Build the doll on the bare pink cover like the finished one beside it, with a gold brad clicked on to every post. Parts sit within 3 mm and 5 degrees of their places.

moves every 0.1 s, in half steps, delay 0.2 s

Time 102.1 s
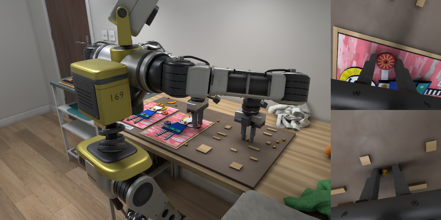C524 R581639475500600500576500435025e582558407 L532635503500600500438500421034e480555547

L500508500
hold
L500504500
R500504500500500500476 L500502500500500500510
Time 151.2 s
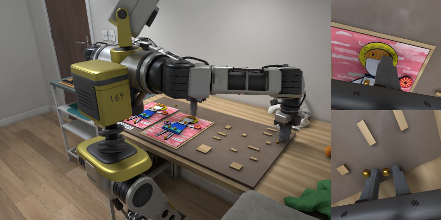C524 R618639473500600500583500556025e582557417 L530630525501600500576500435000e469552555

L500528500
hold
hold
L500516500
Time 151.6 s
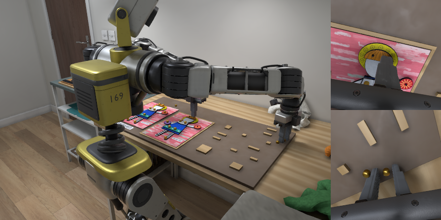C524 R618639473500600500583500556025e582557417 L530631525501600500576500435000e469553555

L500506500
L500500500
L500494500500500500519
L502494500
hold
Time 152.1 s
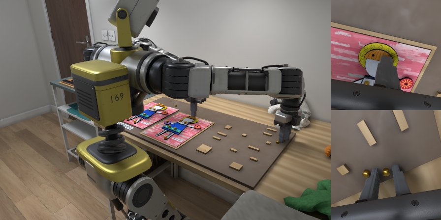C524 R618639473500600500583500556025e582557417 L530631525500600500576500435015e469552555

hold
L500502500
L500512500
L500520500
L500516500
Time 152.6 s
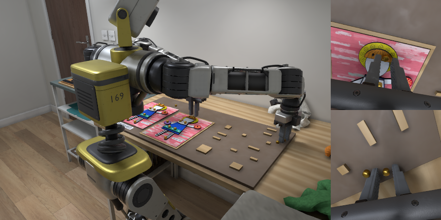C524 R618639473500600500583500556025e582557417 L530631525501600500576500435019e469553555

hold
L502502502
L502502502500500500481
hold
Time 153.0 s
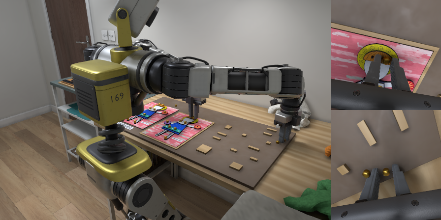C524 R618639473500600500583500556025e582557417 L530633525501600500576500435019e469554555

L500500500
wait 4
L500498500
L500496500
hold
hold
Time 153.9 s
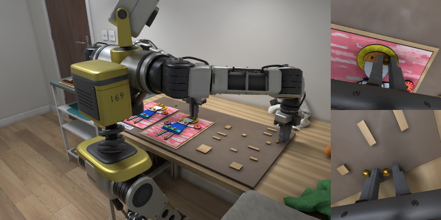C524 R618639473500600500583500556025e582557417 L530633525501600500576500435012e469554555

hold
L500500500
L500502500
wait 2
R500504500500500500475 L500500500500500500510
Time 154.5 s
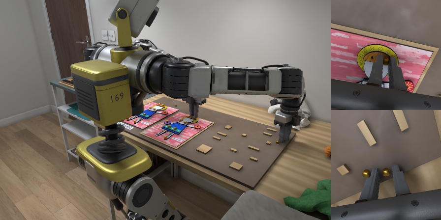C524 R618639473500600500583500556025e582557417 L530633525501600500576500435012e469554555

L500500500500500500507
hold
hold
hold
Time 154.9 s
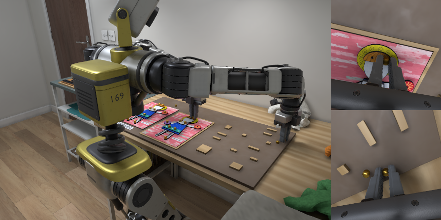C524 R618639473500600500583500556012e582557417 L530633525501600500576500435012e469554555

hold
R500502500
R500492500 L502494500
R500478500e502482498 L502486500
R495462503 L500480500
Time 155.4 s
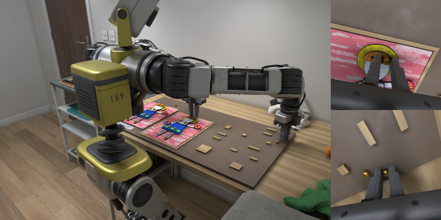C524 R618639474500600500583500556012e582557417 L530633525501600500576500435019e469554555

R483456505 L498478502
R458462515 L497480507500502500500
R433470524 L493484516500506502500
R411480532 L484490540500512502500e475488515
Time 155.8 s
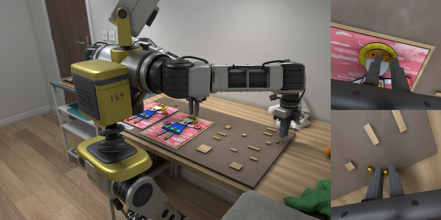C524 R617632474500600500583500556012e583553415 L530629525501600500576500435019e468552556

R399490536e500490500 L473494569500518500503e456488523
R393498538e499500504 L465498589498526500500e442494528
R393500538e500508508 L460502598498530500500e438500527
R395500537e497484537 L459500602500530500500e438500525
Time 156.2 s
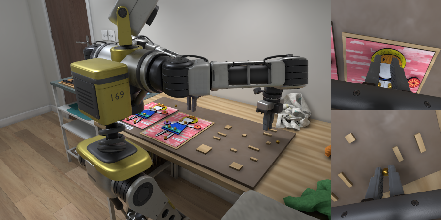C524 R599627480500600500583500556012e583549414 L526627533500600500570500429022e463549559

R396500539e496480550 L460500604502530500500e443502520
R396498539e494490552 L459506602500532500500e450506514
R393500538e492498553 L460510598500530500503e458508513
R393500538e488498562 L467512582502526500500e469504508
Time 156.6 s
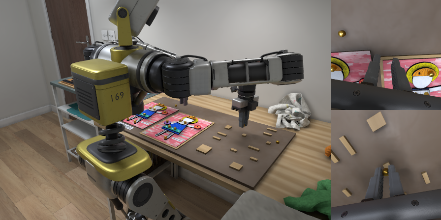C524 R576627488500600500583500556012e582548421 L518627555500600500553500415022e449549564

R395502537e483502569 L474512564502520500500
R397504537e479502569 L484510540500512500500
R401508534 L492506520500506500500
R416512529
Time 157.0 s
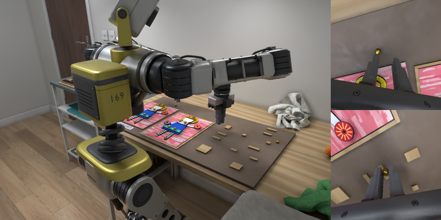C524 R553627496500600500583500556012e580547434 L510629573501600500536500407025e442551565

R433512524
R458510515
R481506508
R495502503
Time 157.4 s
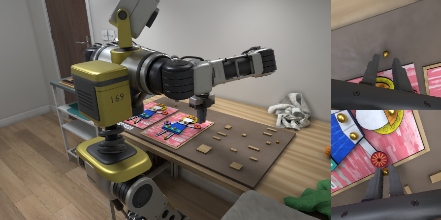C524 R535629502500600500583500556012e574549448 L509630575501600500533500406025e441552565

hold
hold
R500506500
R500510500 L500502500
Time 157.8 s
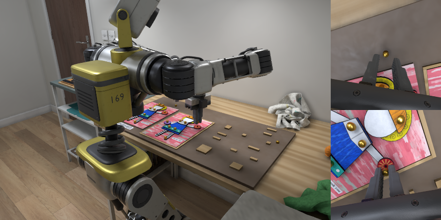C524 R532630503500600500583500556012e573550450 L509630575500600500533500406025e441552565

R498514500 L500512500
R498514502 L500524500
R500512502 L500532500
R500510500 L500536500
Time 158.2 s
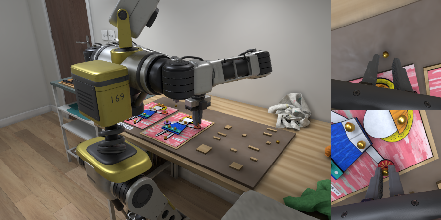C524 R532632503500600500583500556012e573551450 L509632575500600500533500406025e441552565

R500508500 L500530500
R500506500 L500520500
L500508500
R500502500 L500504500
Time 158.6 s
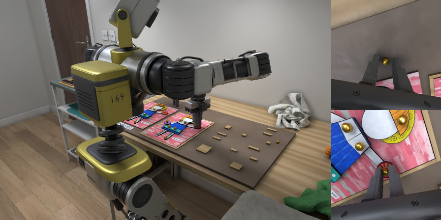C524 R532634504500600500583500556012e573553450 L509638575500600500533500406025e443556565

hold
hold
R500500500500500500510
R500500500500500500507
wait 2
